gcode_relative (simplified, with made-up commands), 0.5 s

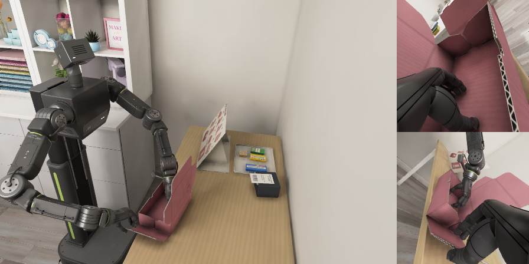R 483 -348 95, 33 17 -93, 34 90 28, 23, tips 12 8 104, 18 44 106, 3 44 105, -11 43 103, -24 46 92. L 565 -128 15, 5 1 -100, -47 88 -1, 50, tips 12 -8 104, 18 -70 106, 3 -71 105, -11 -71 102, -23 -72 92. Base. Camera 944 -1018 979, -24 83 -50, 96 29 3

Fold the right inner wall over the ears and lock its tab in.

T1 G91 G1 X4.0 Y65.7 Z22.5 A-13.1 B3.2 C2.0 S0.0
T1 M100 (thumb) 1.4 21.9 -3.7
T1 M100 (index) -0.9 -12.4 -4.9
T1 M100 (middle) 1.0 -9.8 -1.7
T1 M100 (ring) 0.0 -1.9 0.0
T1 M100 (little) -0.1 -1.8 0.0
T2 G91 G1 X0.0 Y0.0 Z0.0 A0.0 B0.0 C0.0 S51.8
T2 M100 (index) -0.7 -1.1 -0.3
